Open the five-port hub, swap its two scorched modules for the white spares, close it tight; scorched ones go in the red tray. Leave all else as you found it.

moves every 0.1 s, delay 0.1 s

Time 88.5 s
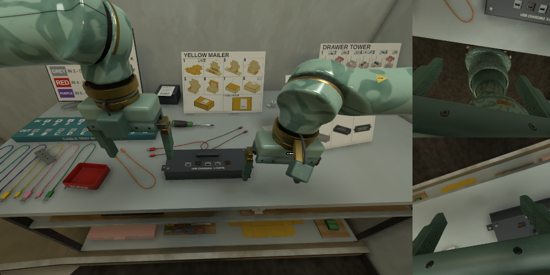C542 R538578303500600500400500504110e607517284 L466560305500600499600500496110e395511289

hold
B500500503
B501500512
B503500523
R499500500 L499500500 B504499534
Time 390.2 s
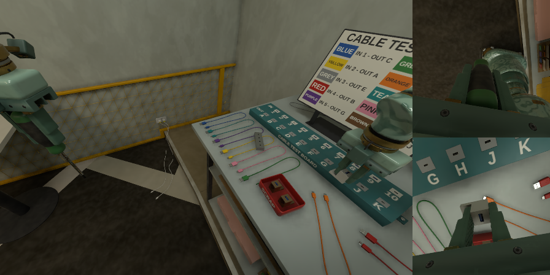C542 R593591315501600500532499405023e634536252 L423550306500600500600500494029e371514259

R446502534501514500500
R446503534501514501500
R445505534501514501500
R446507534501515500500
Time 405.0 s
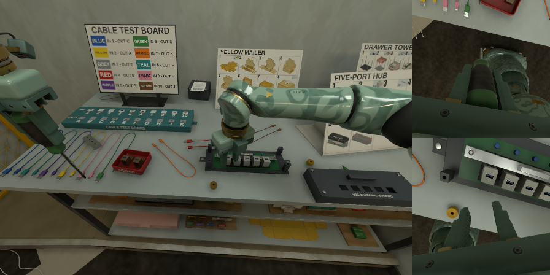C542 R515596328500600502587499549033e582532300 L423550306500600500600500494029e371514259

R476515476499479500500
R489514489499491500500
R498510498499498501500
hold
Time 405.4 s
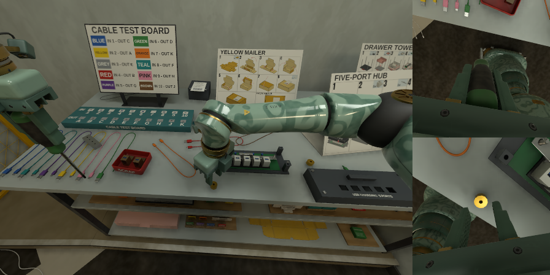C542 R505601318501600501568499573033e574535302 L423550306500600500600500494029e371514259

hold
hold
hold
R500512499
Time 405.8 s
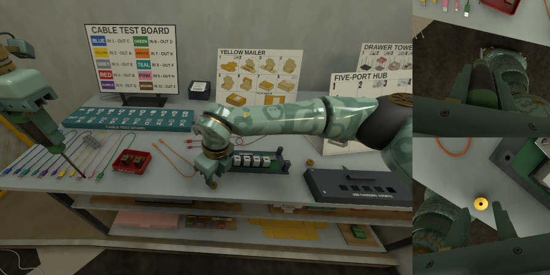C542 R505603318500600500568500573033e575536302 L423550306500600500600500494029e371514259

R500523498
R500520499
R500513500
R500506499
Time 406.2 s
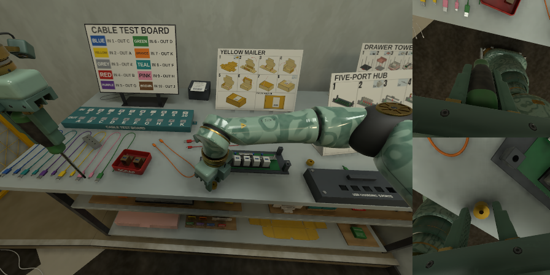C542 R505610318500600500568500573033e574540302 L423550306500600500600500494029e371514259

hold
hold
R501499500500500500466
hold
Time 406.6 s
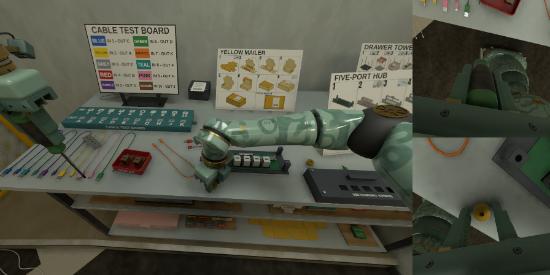C542 R505611318500600500568500573033e574541302 L423550306500600500600500494029e371514259

hold
hold
R500498499
R500494499
R500490499
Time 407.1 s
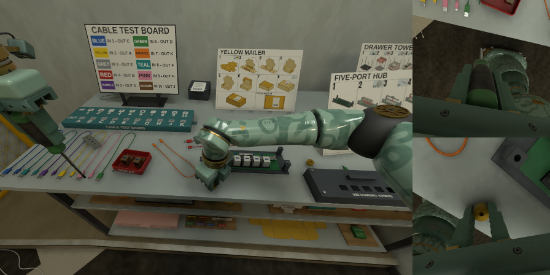C542 R505611318500600500568500573021e574541302 L423550306500600500600500494029e371514259

R500492499
hold
R500499500
hold
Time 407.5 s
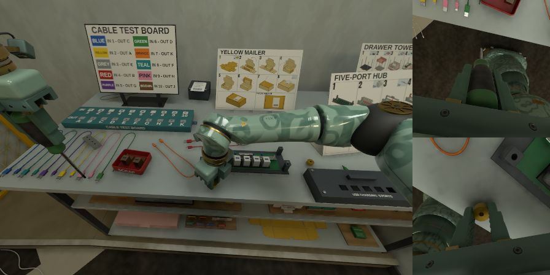C542 R505608318500600500568500573021e574539302 L423550306500600500600500494029e371514259

R500496500
R500480500
R500466501501496500500
R502469506500476499500
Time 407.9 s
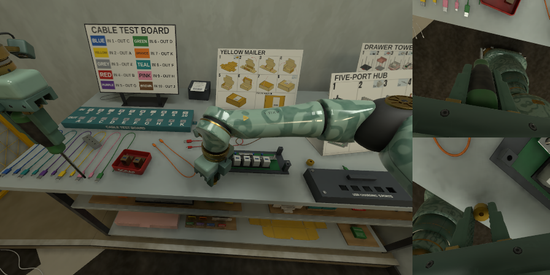C542 R505603318499600500568500574021e575537302 L423550306500600500600500494029e371514259

R503479514499455499500
R503489520499445500500
R504494523500443500500
R504497524500443500500
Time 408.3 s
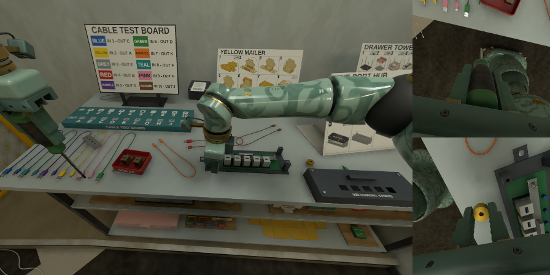C542 R506595325500600500506500600021e574527302 L423550306500600500600500494029e371514259

R504498524500443500500
R505499524500443500500
R504500524500443500500
R504501524500443500500
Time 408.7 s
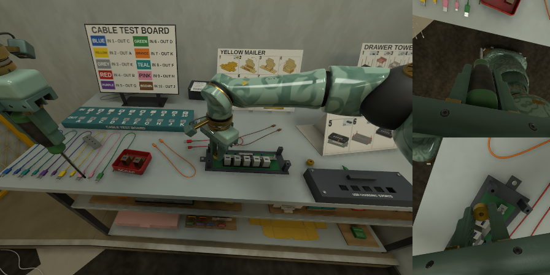C542 R508594336500600500428500569021e571524302 L423550306500600500600500494029e371514259

R504503523501443500500
R504508520501443500500
R504513516500446499500
R502513510500466499500
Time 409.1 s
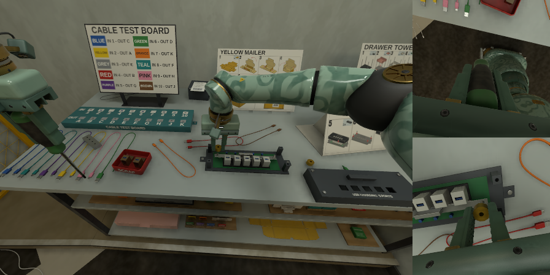C542 R510597345500600500401500489021e566525302 L423550306500600500600500494029e371514259

R500510503
R500505499
hold
hold
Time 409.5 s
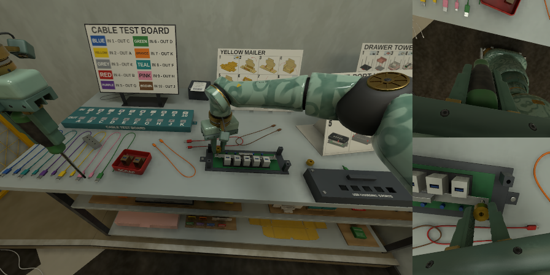C542 R510601347500600500404500471021e564528303 L423550306500600500600500494029e371514259

hold
R499502499500500501500
R499505499
R499507499
R500507499
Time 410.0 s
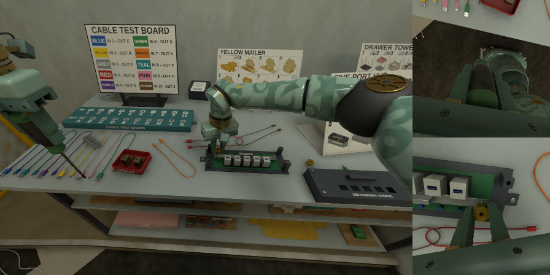C542 R509603347499600500404499471021e564529303 L423550306500600500600500494029e371514259

R500507499
R500506499
R500503500
hold
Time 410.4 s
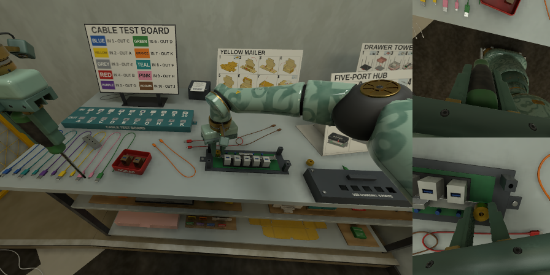C542 R509605347499600500404499471021e564531303 L423550306500600500600500494029e371514259

R500501499
hold
R500501499500503500500
R500501499500523500500
R500500499500544500500
